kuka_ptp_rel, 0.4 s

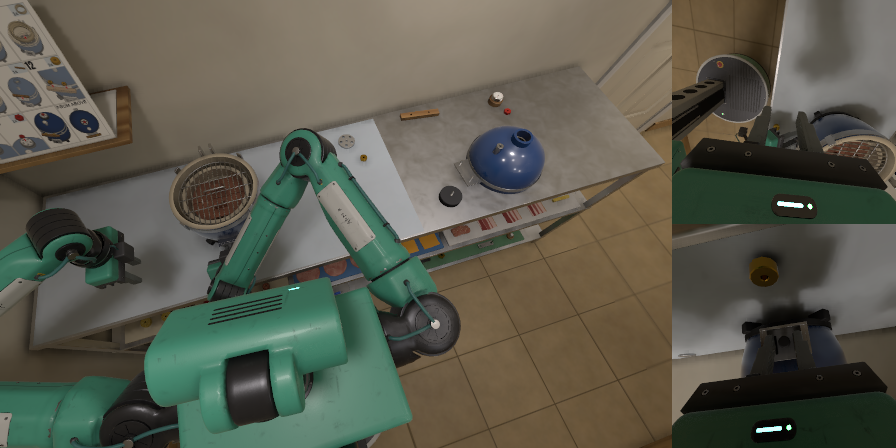R joints 101 -14 -117 115 -131 93 136, 437 130 65, 77 1 -64, -1 100 0, 26. L joints 122 73 -99 135 -68 99 -26, 370 310 252, 0 0 -100, 100 1 0, 35. Torso joints 579. Base. Camera 45 -76 940, 40 -11 -91, -29 -96 -1

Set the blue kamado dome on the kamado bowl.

R: PTP_REL {A1 5.04, A2 2.09, A3 6.54, A4 4.48, A5 5.43, A6 0.29, A7 -3.09}
L: PTP_REL {A1 0.24, A2 -0.15, A3 0.17, A4 -0.14, A5 0.35, A6 0.22, A7 0.08}
SET_torso({t1 -2.4})
